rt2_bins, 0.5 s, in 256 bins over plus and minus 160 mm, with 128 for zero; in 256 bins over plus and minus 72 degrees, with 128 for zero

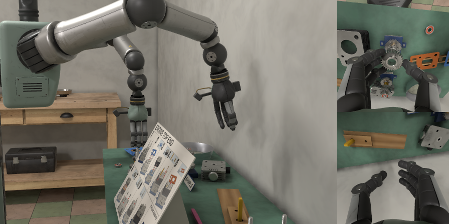R 648 -350 266, 26 -3 -96, 27 96 4, 25, tips 0 -23 145, 23 21 147, 0 20 147, -23 21 147. L 435 -20 147, 1 1 -100, 20 98 1, 44, tips 0 29 144, 23 -26 146, 0 -32 147, -23 -21 145. Base. Camera -10 -1405 512, 38 91 -17, 92 -38 1

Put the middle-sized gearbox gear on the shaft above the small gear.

0 128 128 128 128 128 128 204 128 128 128 128 128 128 128 128 128 128 128 128 127 127 125 127 128 128 196 128 128 128 128 128 128 128 128 128 128 128 128 128 128 128
